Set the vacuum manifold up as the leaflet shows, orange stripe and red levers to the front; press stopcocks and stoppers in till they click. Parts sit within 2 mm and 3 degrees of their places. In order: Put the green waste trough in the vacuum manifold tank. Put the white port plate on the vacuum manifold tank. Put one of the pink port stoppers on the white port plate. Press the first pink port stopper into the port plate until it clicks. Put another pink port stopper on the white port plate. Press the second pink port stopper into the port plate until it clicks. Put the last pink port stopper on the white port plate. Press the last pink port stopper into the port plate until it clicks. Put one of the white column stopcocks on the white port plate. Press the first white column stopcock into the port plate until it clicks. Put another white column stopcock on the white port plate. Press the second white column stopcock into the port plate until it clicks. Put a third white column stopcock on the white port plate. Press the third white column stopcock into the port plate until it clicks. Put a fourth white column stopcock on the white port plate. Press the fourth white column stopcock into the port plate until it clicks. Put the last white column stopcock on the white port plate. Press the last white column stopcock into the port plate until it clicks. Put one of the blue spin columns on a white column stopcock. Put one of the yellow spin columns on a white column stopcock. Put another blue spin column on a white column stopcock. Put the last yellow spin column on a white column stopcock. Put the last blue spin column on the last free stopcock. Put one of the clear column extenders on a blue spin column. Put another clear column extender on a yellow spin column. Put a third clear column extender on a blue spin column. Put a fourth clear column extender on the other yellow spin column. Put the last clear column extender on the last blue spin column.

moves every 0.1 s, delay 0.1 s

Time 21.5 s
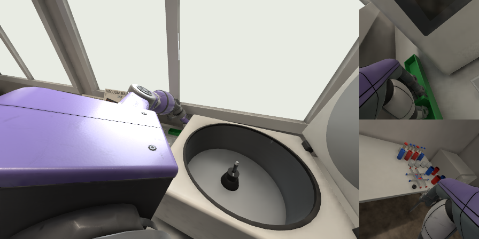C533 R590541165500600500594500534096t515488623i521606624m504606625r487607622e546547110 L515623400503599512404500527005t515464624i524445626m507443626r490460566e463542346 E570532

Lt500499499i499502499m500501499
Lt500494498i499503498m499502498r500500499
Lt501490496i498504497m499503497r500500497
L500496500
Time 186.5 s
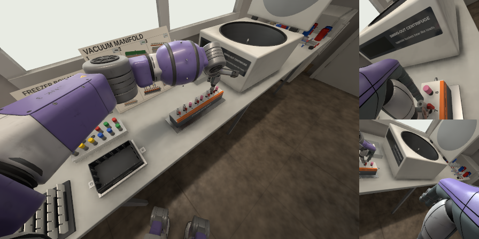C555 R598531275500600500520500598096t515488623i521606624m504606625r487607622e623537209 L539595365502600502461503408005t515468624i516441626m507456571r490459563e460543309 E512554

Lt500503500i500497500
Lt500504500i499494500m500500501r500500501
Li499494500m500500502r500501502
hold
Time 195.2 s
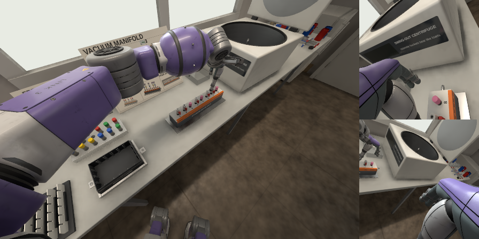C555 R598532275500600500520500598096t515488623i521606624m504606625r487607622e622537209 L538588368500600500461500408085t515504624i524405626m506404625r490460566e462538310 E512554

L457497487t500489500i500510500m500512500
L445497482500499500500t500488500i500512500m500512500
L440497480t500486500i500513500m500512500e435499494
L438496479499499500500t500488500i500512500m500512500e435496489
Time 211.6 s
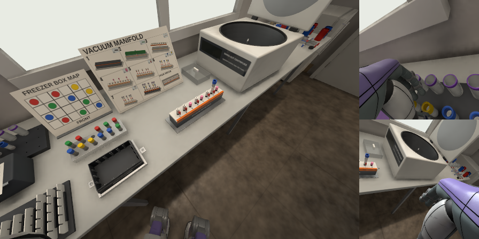C555 R598531275500600500520500598096t515488623i521606624m504606625r487607622e623537209 L313601282500600500598500478030t515476624i524431625m506431625r490460566e374516222 E512554

L500509500
hold
hold
hold
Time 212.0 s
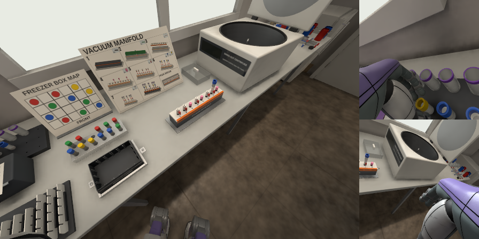C555 R598531275500600500520500598096t515488623i521606624m504606625r487607622e623537209 L313604282500600500598500478030t515476625i524431625m506431625r490460566e374518222 E512554

Lt500495500i500504500m500504500
hold
Lt500495500i500504500m500504500
Lt500495500i500505500m500504500
Lt500496500m500504500
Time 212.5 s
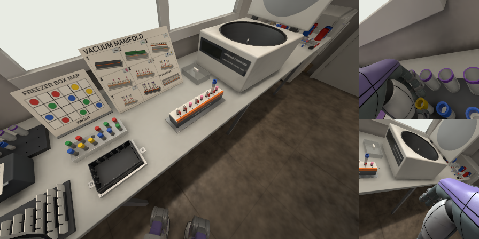C555 R598531275500600500520500598096t515488623i521606624m504606625r487607622e623537209 L313604282500600500598500478019t515470625i524436625m506436625r490460566e374518222 E512554

Lt500495500i500505500m500504500
Lt500495500i500505500m500504500
Lt499500500i499500500m500505500
Lt500497499i499501500m500501500
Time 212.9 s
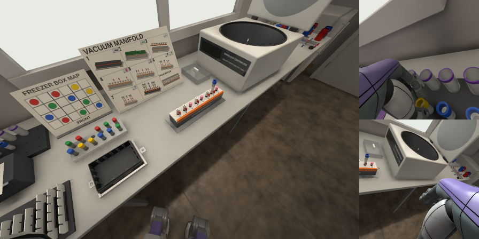C555 R598531275500600500520500598096t515488623i521606624m504606625r487607622e623537209 L313604282500600500598500478014t515468625i524440626m506439626r490460566e374518222 E512554

Lt501492497i499503498m500502498r500500499
Lt501487496i499505498m500502498r500500497
Lt501491497
L501493500i499505499m500504499r500500497
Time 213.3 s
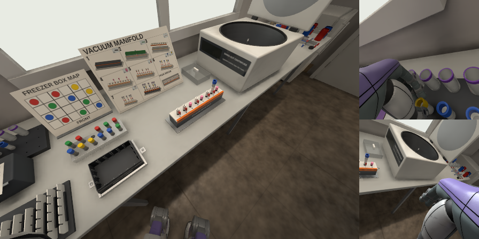C555 R598531275500600500520500598096t515488623i521606624m504606625r487607622e623537209 L313604282500600499598500478012t515466624i524439625m506439625r490460564e374518222 E512554

L502479501t501492498r500500497
L514470504500502500500
L533470511500505500500m500504498r500500497
L550476518500508500500t501491497r500500497
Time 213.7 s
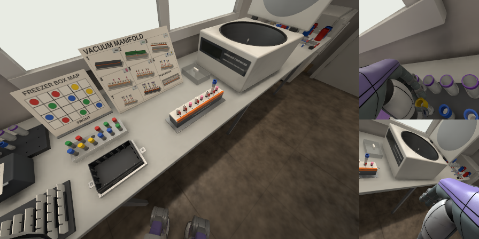C555 R598531275500600500520500598096t515488623i521606624m504606625r487607622e623537209 L320594284500600500597500475012t515466624i524440626m506439625r490460560e375513217 E512554

L560486521500510500500t501489497i499506498m500505498e504494488
L563495522500510500500t501488497r500499497e502498493
L565497523500510499500e500500499
L565497523500510499500e498502506
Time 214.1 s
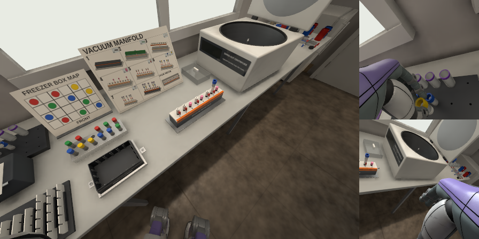C555 R598531275500600500520500598096t515488623i521606624m504606625r487607622e623537209 L346590293499600500592501462012t515466624i524440625m506439625r490459557e376511214 E512554

L563498522500510499500r500499499e496505511
L564498523500510499500
L564497522500510499500
L565497522500510500500
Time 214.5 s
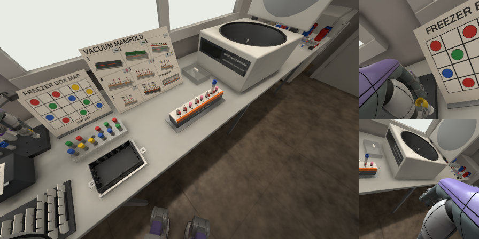C555 R598532275500600500520500598096t515488623i521606624m504606625r487607622e623538209 L373589303500600500586500449012t515466625i524440625m506439625r490458556e374514221 E512554

L563497522500510500500
L562498522500510499500
L563498522500510499500
L564497522500510499500
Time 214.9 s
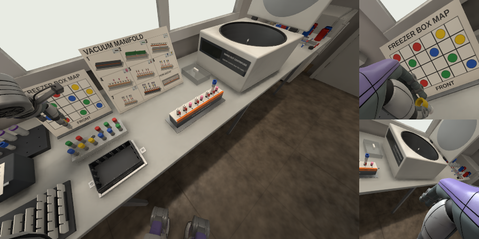C555 R598532275500600500520500598096t515488623i521606624m504606625r487607622e623538209 L399588312500600500577500437012t515466625i524440625m506439625r490458556e373520239 E512554

L563497522499510500500
L563497522499510500500
L563497523500510500500
L563497522500510500500e528521560
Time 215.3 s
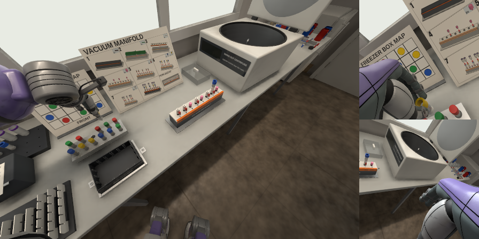C555 R598532275500600500520500598096t515488623i521606624m504606625r487607622e623538209 L426586322499600500568500426012t515466625i524440625m506439625r490458556e379531264 E512554

L563497522500510499500
L564496523500510499500
L563497522500510500500
L564497522501511500500
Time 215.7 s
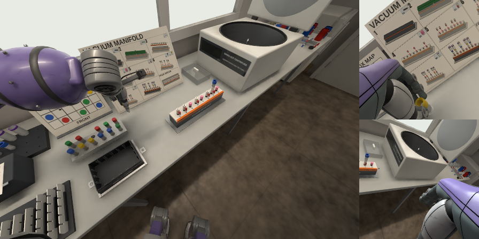C555 R598531275500600500520500598096t515488623i521606624m504606625r487607622e623537209 L452585331500600499556500417012t515466625i524440625m506439625r490458556e395537287 E512554

L564497522501511499500e550505540
L565497522500510499500
L563496521500510500500
L563496521501510500500
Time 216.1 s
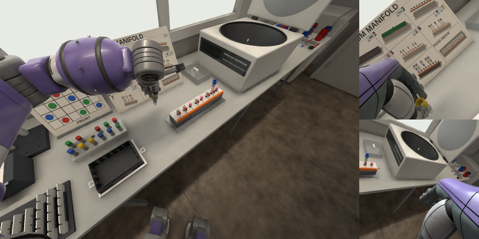C555 R598531275500600500520500598096t515488623i521606624m504606625r487607622e623537209 L479583340500600499543500410012t515466625i524440625m506439625r490458556e416540302 E512554

L564497522501510499500e553498521
L563497522500510499500t502489496m499506497r500499500e552496516
L562496522500510499500e553495512
L562497522501510499500e554495508
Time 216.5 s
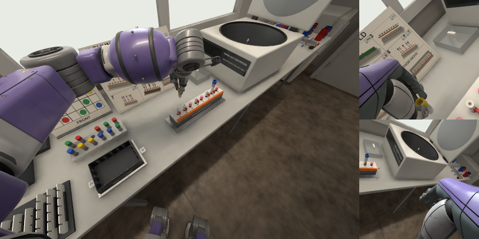C555 R598531275500600500520500598096t515488623i521606624m504606625r487607622e623537209 L506582350500600499530499405012t515466624i524440625m506440625r490457556e439538310 E512554

L562497522501510500500e556493504
L552497518501509500500
L537498513501506499500
L523500509501504499500
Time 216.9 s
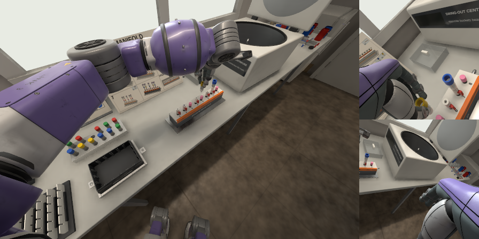C555 R598532275500600500520500598096t515488623i521606624m504606625r487607622e622537209 L528581357499600499518499402012t516466624i524440625m505440624r490457556e460536310 E512554

L515500507501503499500
L509500504
hold
hold
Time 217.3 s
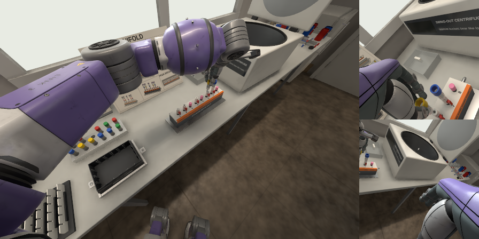C555 R598531275500600500520500598096t515488623i521606624m504606625r487607622e622537209 L532581359500600500515500401012t516466624i524440625m505440624r490457556e464536310 E512554

hold
Lt501489497m501504499
hold
L500504500501500498500
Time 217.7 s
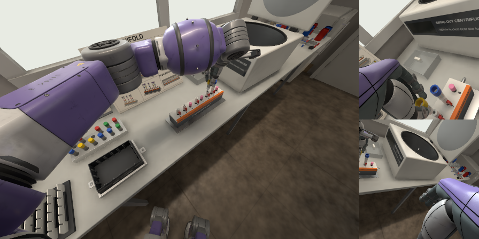C555 R598531275500600500520500598096t515488623i521606624m504606625r487607622e623538209 L532581359500600500516500401012t515466624i524440625m506439625r490457556e464536310 E512554

L500508500502500496500
L499511500m499506498
L499509501501500499500
L500506500
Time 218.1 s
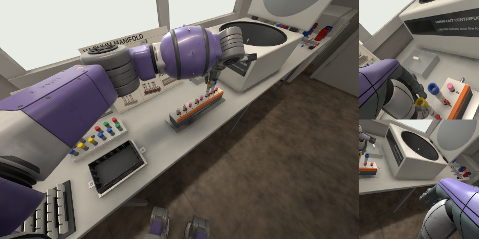C555 R598531275500600500520500598096t515488623i521606624m504606625r487607622e623538209 L532584359504600502516502401012t515466624i524440625m506440625r490457556e462539310 E512554

hold
hold
hold
Lt500495499i500503499m500502499
Lt499500500i500500501m500501500
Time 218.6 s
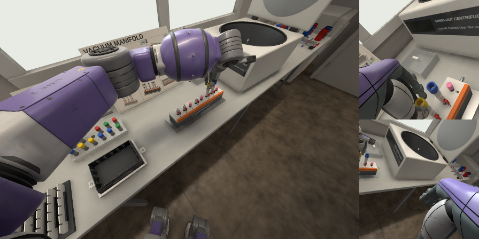C555 R598531275500600500520500598096t515488623i521606624m504606625r487607622e623538209 L532585359504600502515502401012t515466624i524440625m506440625r490457556e462539310 E512554

Lt500501500i500499500m500499500
Lt500501500i500498500m500498500
Lt500502500i500498499m500497500
Lt500503500i500497500m500497500
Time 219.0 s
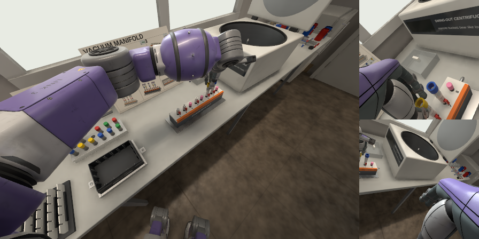C555 R598531275500600500520500598096t515488623i521606624m504606625r487607622e623538209 L532585359504600502515502401015t515468625i524438626m506438625r490457556e462539310 E512554

Lt500507500i500493500m500493500r500502504
Lr500501505
Lr500501505
Lm501499500r500501506
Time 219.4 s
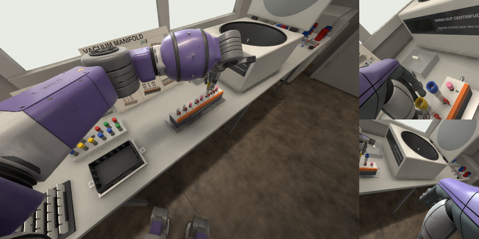C555 R598531275500600500520500598096t515488623i521606624m504606625r487607622e623538209 L532585359504600502515502401028t515474625i524432626m506432625r490458560e462539310 E512554

hold
Lr500501504
L496495499
L489488496500501500500
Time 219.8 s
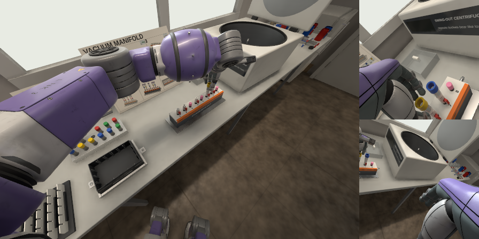C555 R598531275500600500520500598096t515488623i521606624m504606625r487607622e623538209 L532585359504600502515502401029t515475625i524431626m507431625r490460565e461539310 E512554

L473487492
L455493487500502500500e450497502
L442500483499503501500e437499498
L437503480499504501500e433501492
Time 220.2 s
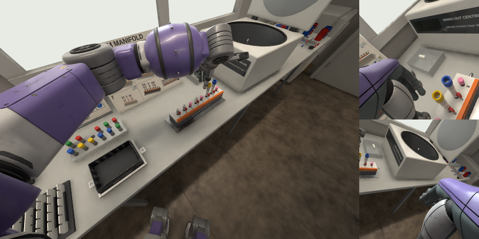C555 R598532275500600500520500598096t515488623i521606624m504606625r487607622e622538209 L518581355504600503513502401030t515475625i524431626m507431625r490460566e443538310 E512554

L438505480499503501500e434503486
L438505481499503500500e436501480
L438505481499503500500e437499474
L437504480499503501500e438496468
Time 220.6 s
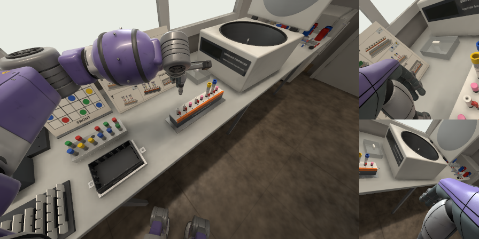C555 R598531275500600500520500598096t515488623i521606624m504606625r487607622e622537209 L492582347503600502508502400030t515475625i524431626m507431625r490460566e415538302 E512554

L439505480499503501500e443494463
L439505481499503501500
L439505481499504501500
L439504481
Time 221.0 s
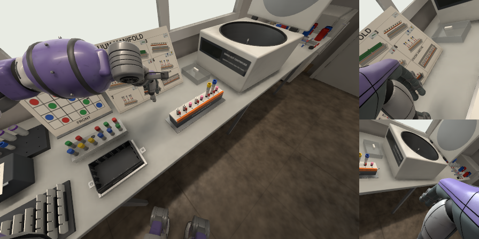C555 R598531275500600500520500598096t515488623i521606624m504606625r487607622e623538209 L467584338502600502504502400030t515475625i524431626m507431625r490460566e392535284 E512554

L438504481500503500500
L438504481500503500500
L438504481499503500500
L438504481499503501500
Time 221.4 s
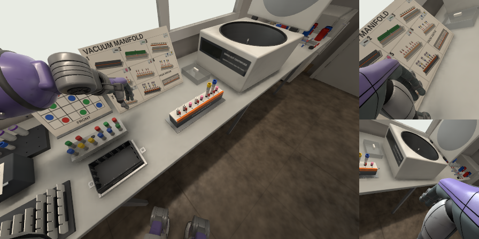C555 R598531275500600500520500598096t515488623i521606624m504606625r487607622e623538209 L441586330502600502499502400030t515475625i524431626m507431625r490460566e376528258 E512554

L438504481500503501500e486479438
L439504481500503500500
L437504481500503500500
L438505481499503501500
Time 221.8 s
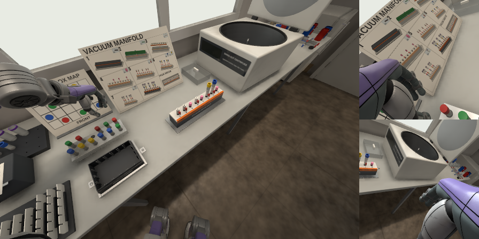C555 R598531275500600500520500598096t515488623i521606624m504606625r487607622e623538209 L415588322502600501494501400030t515475625i524431626m507431625r490460566e373519233 E512554

L439505481499503501500e504483466
L439504481500504500500e505486471
L439503482500504500500e504493477
L439504481500503501500e503502481
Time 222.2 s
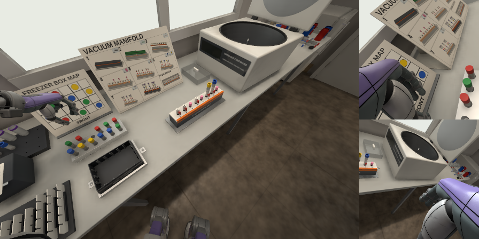C555 R598531275500600500520500598096t515488623i521606624m504606625r487607622e623538209 L389590313502600501489501401030t515475625i524431626m507431625r490460566e375513220 E512554

L439504481500503501500e502512481
L440504481500504501500e500520488
L440504482500504501500e499523493
L440505481499504501500
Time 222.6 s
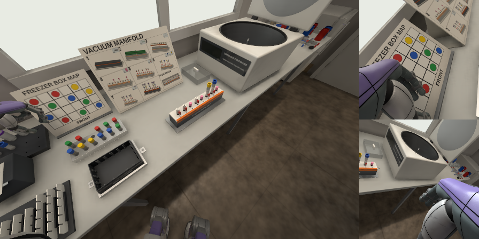C555 R598531275500600500520500598096t515488623i521606624m504606625r487607622e623538209 L363591305501600501485501401030t515475625i524431626m507431625r490460566e375520214 E512554

L439505481499504501500
L440506481500504501500
L447508484500503501500
L462511489
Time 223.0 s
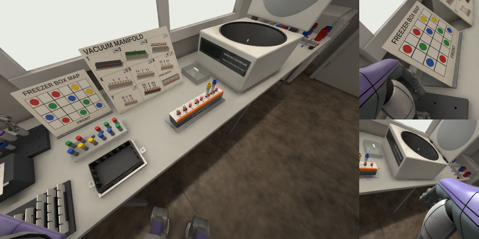C555 R598532275500600500520500598096t515488623i521606624m504606625r487607622e623538209 L338594297501600501479501402030t515475625i524431626m507431625r490460566e374529220 E512554

L477510493
hold
L497501499
hold
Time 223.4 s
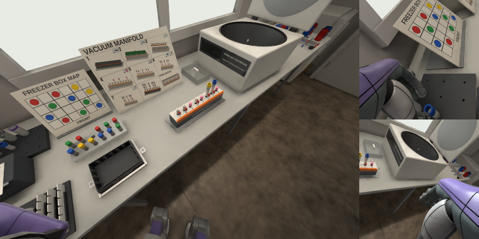C555 R598532275500600500520500598096t515488623i521606624m504606625r487607622e623538209 L330597295500600500479500402030t515475625i524431626m507431625r490460566e373531224 E512554

hold
L500509500
L500517499
L500519499
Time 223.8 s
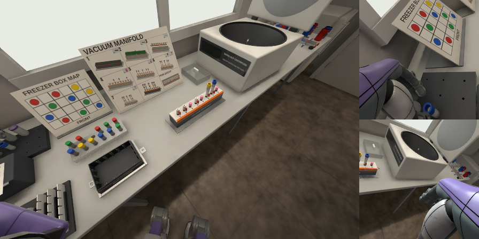C555 R598532275500600500520500598096t515488623i521606624m504606625r487607622e622538209 L330600295500600500479500402030t515475625i524431626m507431625r490460566e373532225 E512554

L499515499
L500510500
L500504500
hold
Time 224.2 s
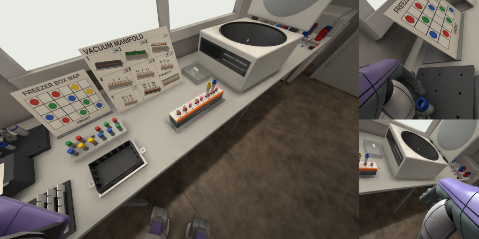C555 R598532275500600500520500598096t515488623i521606624m504606625r487607622e623538209 L330605294500600500479500402030t515475625i524431626m507431625r490460566e373534226 E512554

hold
Lt500496500i500504500m500503500
Lt500494500i500506500m500505500
hold
Lt500495500i499506500m500505500
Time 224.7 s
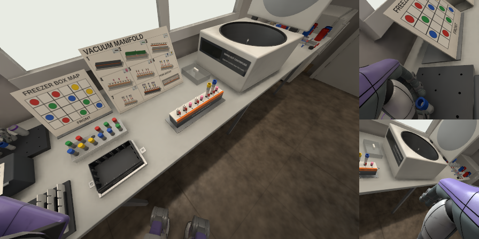C555 R598532275500600500520500598096t515488623i521606624m504606625r487607622e623538209 L329605294500600500479500402020t515471625i524436626m507435625r490460566e373534226 E512554

Lt500495500i499506500m500505500
Lt500495500i500506500m500505500
Lt500500499i500501500m500505500
Lt500496499i500503499m500501500
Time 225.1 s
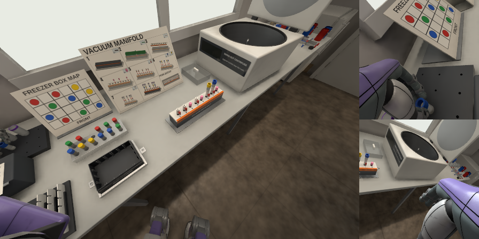C555 R598532275500600500520500598096t515488623i521606624m504606625r487607622e622538209 L329605294500600500479500402014t515469625i524440626m507440626r490460566e373534226 E512554

Lt501491497i499504498m500502498r500500499
Lt501487497i499506498m499503498r500500497
L500497500t501490497i499505498
L501486500t501491498r500500497
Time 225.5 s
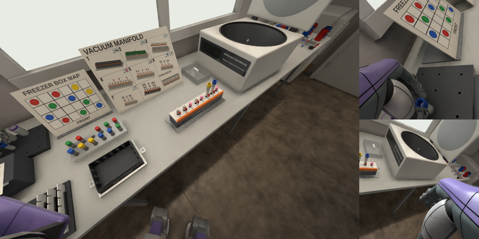C555 R598532275500600500520500598096t515488623i521606624m504606625r487607622e623538209 L329604294500600500479500402012t515467624i524440626m506440625r490460563e373533226 E512554

L505475501r500500497
L522471506
L540472512r500500497
L553480515t502490497r500499497
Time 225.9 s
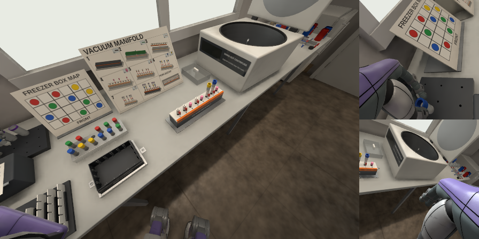C555 R598532275500600500520500598096t515488623i521606624m504606625r487607622e623538209 L338593297500600500479500402012t515467625i524440625m506440625r490460560e374527218 E512554

L560490517t502489496i499506498m500504498
L563495518t502488496i499507498m500505498r500499498
L563496517r500499498
L562497516
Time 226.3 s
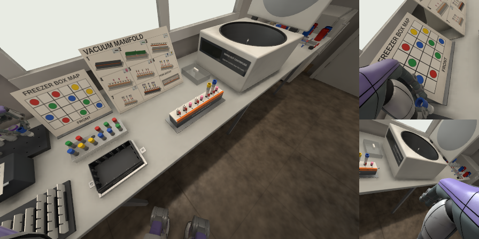C555 R598532275500600500520500598096t515488623i521606624m504606625r487607622e623538209 L363590304499600500479500402012t515467624i524440625m506440625r490458557e375518214 E512554

L563497517i498507498r500499499e500482511
L563496518e499485516
L563496518e498490521
L563497517e497497525
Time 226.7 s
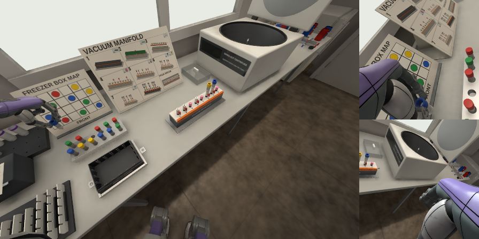C555 R598531275500600500520500598096t515488623i521606624m504606625r487607622e623537209 L390588311499600500479500402012t515467624i524440626m506440625r490457556e375511220 E512554

L562497517e495508526
L562496517e495517531
L561496518
L561496518
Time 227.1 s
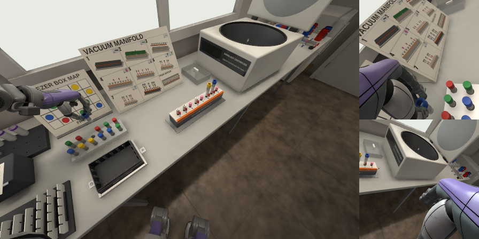C555 R598531275500600500520500598096t515488623i521606624m504606625r487607622e623537209 L416587319500600500479500402012t515467624i524440626m506440625r490457556e373517234 E512554

L562496518
L562496517
L563496517500499499500
L562496517
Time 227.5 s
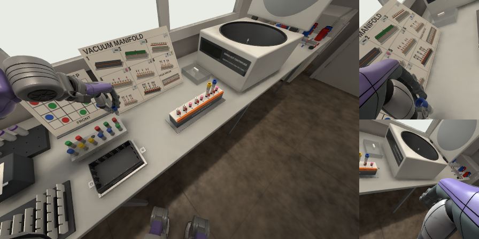C555 R598531275500600500520500598096t515488623i521606624m504606625r487607622e623537209 L442585326500600500479500402012t515467624i524440626m506440625r490457556e376528257 E512554

L562496518e532526564
L563497518e539521563
L562497517
L563496517
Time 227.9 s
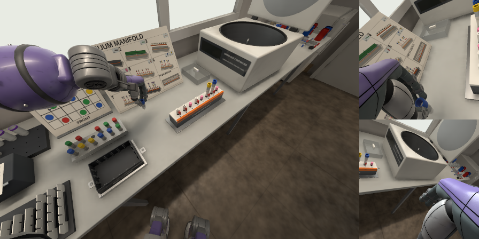C555 R598531275500600500520500598096t515488623i521606624m504606625r487607622e623537209 L468584334500600500480500402012t515467624i524440626m506440625r490457556e391537283 E512554

L563496517
L564496517e559508543
L561496516e558503535
L561496516501500500500e559502529
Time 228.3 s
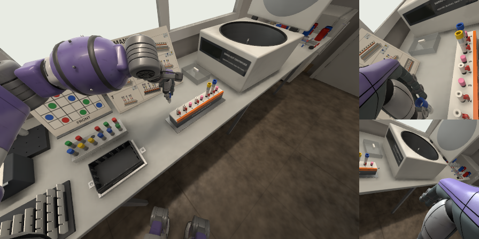C555 R598531275500600500520500598096t515488623i521606624m504606625r487607622e623537209 L494582341500600500480500402012t515467624i524440626m506440625r490457556e415541301 E512554

L559497516e559501523
L547498512
L534498509
L522499506
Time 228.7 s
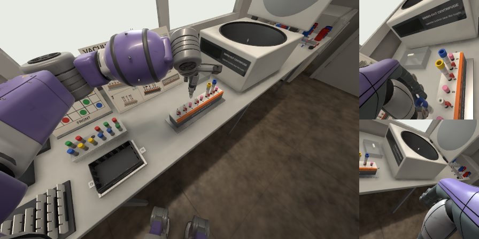C555 R598532275500600500520500598096t515488623i521606624m504606625r487607622e622538209 L514581347500600500480500402012t515467624i524440626m506440625r490457556e435541308 E512554

L513499504
L506499502
hold
L500500500500499500500
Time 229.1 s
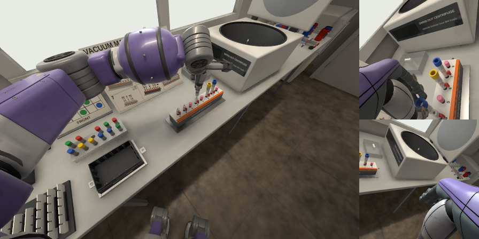C555 R598532275500600500520500598096t515488623i521606624m504606625r487607622e622538209 L518581348500600500480500402012t515467624i524440626m506440625r490457556e439541309 E512554

hold
hold
L500505499501500500500
L500509499502500500500
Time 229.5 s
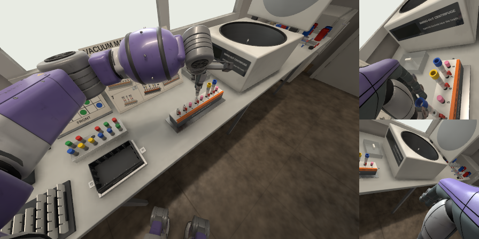C555 R598532275500600500520500598096t515488623i521606624m504606625r487607622e622538209 L518581348500600501481501402012t515467624i524440626m506440625r490457556e439542309 E512554

L500511499
L500509500
Lt501489497i499508497
hold
